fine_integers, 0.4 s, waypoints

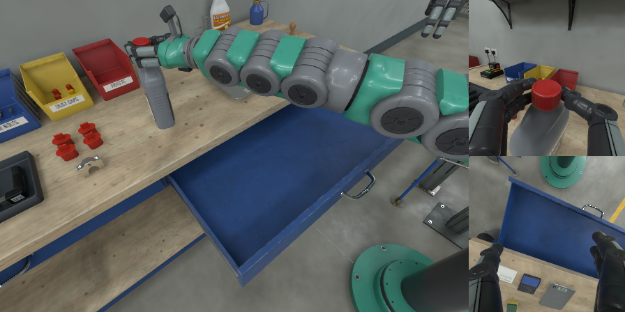R 455 -279 427, 0 0 -100, 13 99 0, 126, tips 0 -75 146, 12 74 147, -12 74 147. L 1085 21 428, 98 -17 -8, -17 -99 0, 27, tips 0 23 144, 12 -22 146, -12 -22 145. Camera 697 451 649, 25 -60 -76, -94 -33 -5
45518,-27874,42670,2021,31351,3,12610,0,-7489,14559,1152,7363,14674,-1151,7363,14674,108452,2098,42783,22223,-1906,20465,2727,0,2270,14370,1152,-2183,14564,-1151,-2151,14536

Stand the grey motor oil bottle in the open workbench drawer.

45448,-27973,42676,2023,31348,-1,12610,0,-7487,14559,1151,7360,14675,-1152,7360,14675,104780,2612,44063,22331,-1760,20484,1250,0,-473,13111,1152,77,13662,-1151,-11,13725
